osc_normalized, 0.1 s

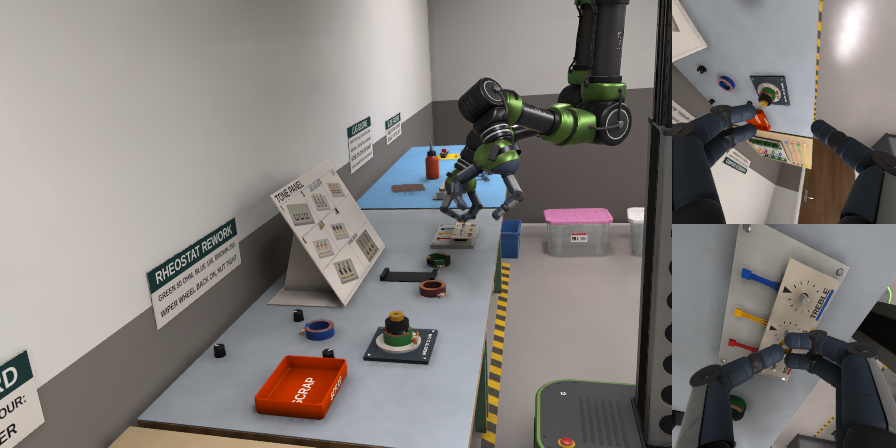R 443 37 55, 0 0 -100, -89 -46 0, 0, tips 0 -9 129, 12 9 131, -12 7 130. L 345 557 229, 31 39 -87, -94 24 -23, 56, tips 0 37 134, 12 -36 136, -12 -36 136. Base. Camera 227 1777 572, 32 -91 -28, -95 -30 -9

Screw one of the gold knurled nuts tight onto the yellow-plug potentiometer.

[-0.002, -0.002, -0.032, 0.000, 0.000, 0.000, 1.00, 0.000, 0.000, 0.000, 0.000, 0.000, 0.000, 0.000, 0.000, 0.000, 0.000, 0.000, 0.000, 0.000, 0.000, 0.000, 0.13, 0.000, 0.000, 0.000, 0.000, 0.000, 0.000, 0.000, 0.000, 0.000, 0.000, 0.000, 0.000]
